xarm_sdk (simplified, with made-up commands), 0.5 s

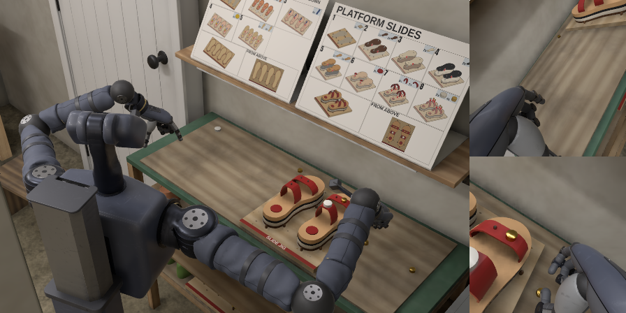R 396 -579 861, 6 14 -99, 93 -36 1, 13, tips 17 27 106, 17 67 108, 7 44 74, -10 40 66, -21 39 59. L 492 111 921, 0 0 -100, -64 77 0, 72, tips 15 12 123, 15 -105 123, 6 -43 74, -10 -41 66, -22 -39 60. Base. Camera -837 -717 1991, 74 32 -59, 39 -92 -1
right.set_servo_cartesian([396.4, -579.5, 861.2, 179.7, -8.7, 69.2])
right.set_gripper_position(118)
right.move_thumb(17.0, 27.2, 106.0)
right.move_index(17.2, 67.2, 107.9)
right.move_middle(6.6, 43.8, 73.9)
right.move_ring(-9.5, 39.9, 66.3)
right.move_little(-21.2, 39.0, 59.4)
left.set_servo_cartesian([491.7, 110.6, 921.3, -180.0, -0.1, -140.1])
left.set_gripper_position(635)
left.move_thumb(15.2, 12.4, 122.9)
left.move_index(14.8, -105.3, 123.4)
left.move_middle(5.7, -43.2, 74.3)
left.move_ring(-10.2, -40.5, 66.1)
left.move_little(-21.7, -38.8, 60.0)
base.move(0.0, 0.0, 0.0)

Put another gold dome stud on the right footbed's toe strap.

right.set_servo_cartesian([387.1, -588.9, 842.4, 180.0, -9.8, 67.1])
right.set_gripper_position(115)
right.move_thumb(16.9, 27.0, 106.0)
right.move_index(17.2, 66.6, 107.8)
right.move_middle(6.6, 43.8, 74.0)
right.move_ring(-9.6, 40.0, 66.4)
right.move_little(-21.0, 38.9, 59.1)
left.set_servo_cartesian([491.5, 110.6, 921.1, -180.0, -0.1, -140.1])
left.move_thumb(15.1, 12.6, 123.3)
left.move_index(14.8, -105.4, 123.4)
left.move_middle(6.2, -43.6, 73.7)
left.move_ring(-10.2, -40.6, 65.8)
left.move_little(-21.2, -38.8, 59.5)
